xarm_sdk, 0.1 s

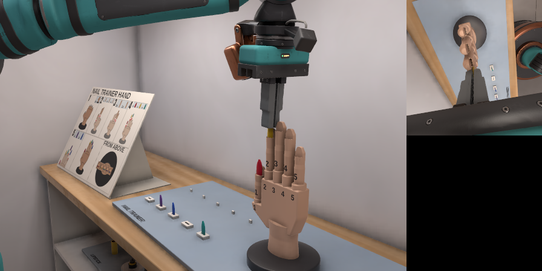R 628 -28 257, -4 6 -100, -84 -54 0, 2. Camera 525 -694 363, -1 98 -19, 100 1 -2
arm.set_servo_cartesian([627.9, -27.8, 256.7, 179.8, 4.3, -57.2])
arm.set_gripper_position(15)

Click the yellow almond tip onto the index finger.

arm.set_servo_cartesian([628.1, -27.8, 258.5, 180.1, 4.0, -57.2])
arm.set_gripper_position(154)
